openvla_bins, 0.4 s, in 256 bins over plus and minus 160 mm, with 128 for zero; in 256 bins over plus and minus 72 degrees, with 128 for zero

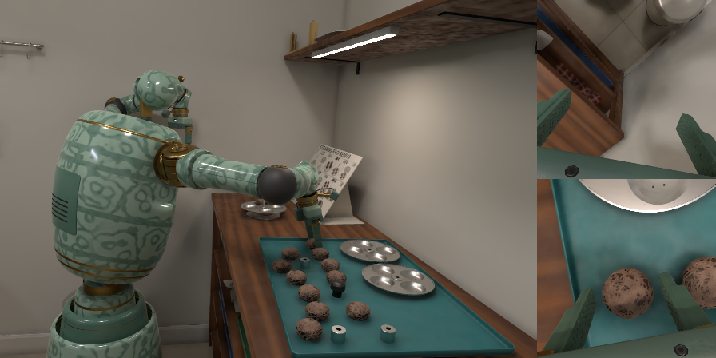R 145 191 1240, 19 95 24, 20 20 -96, 66. L -375 -141 1665, -6 98 19, -72 -18 67, 110. Base. Camera 450, 6 -98 -19

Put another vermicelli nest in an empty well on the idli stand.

128 129 128 128 128 128 100 128 128 128 128 128 128 255 128 128 128
